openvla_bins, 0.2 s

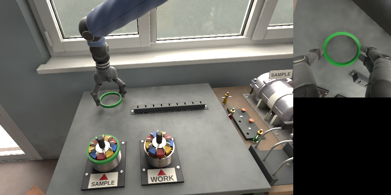R -186 -1 883, 4 77 64, 83 -38 41, 108, tips 0 -67 177, 15 63 178, -15 63 178. Base. Camera 593, -4 -77 -63

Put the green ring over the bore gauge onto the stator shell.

139 113 94 128 128 128 155 128 128 128 128 128 128 128 128 127 128 128 128
